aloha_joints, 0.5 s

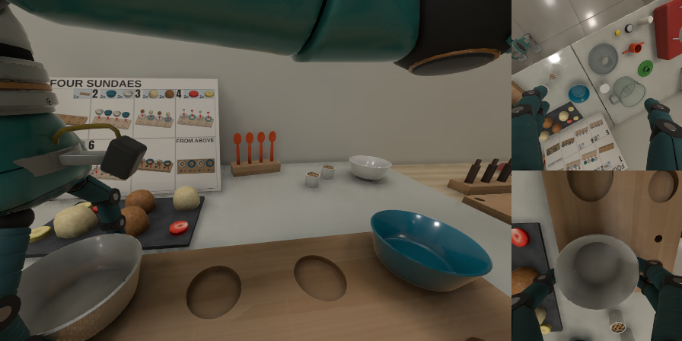R joints 89 8 -69 87 -100 94 95, 339 137 65, 0 0 -100, -100 1 0, 96, tips 0 -59 145, 12 54 146, -12 53 146. L joints 109 124 -68 117 -73 107 78, 267 496 349, 21 16 -97, 48 85 24, 126, tips 0 75 145, 12 -74 147, -12 -74 147. Torso joints 486. Base. Head -7 22. Camera 200 -11 221, 92 -11 -37, -12 -99 0
[1.897, 2.168, -1.195, 2.037, -1.267, 1.869, 1.364, 1.00, 0.000, 0.075, 0.145, 0.012, -0.074, 0.147, -0.012, -0.074, 0.147, 1.560, 0.148, -1.213, 1.525, -1.751, 1.639, 1.661, 0.76, 0.000, -0.059, 0.145, 0.012, 0.054, 0.146, -0.012, 0.053, 0.146, 0.486, 0.000, 0.000, 0.000, -0.120, 0.384]

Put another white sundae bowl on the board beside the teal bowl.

[1.897, 2.168, -1.195, 2.037, -1.267, 1.869, 1.364, 1.00, 0.000, 0.075, 0.145, 0.012, -0.074, 0.147, -0.012, -0.074, 0.147, 1.560, 0.148, -1.213, 1.526, -1.751, 1.639, 1.661, 0.89, 0.000, -0.065, 0.146, 0.012, 0.065, 0.146, -0.012, 0.064, 0.146, 0.486, 0.000, 0.000, 0.000, -0.122, 0.384]
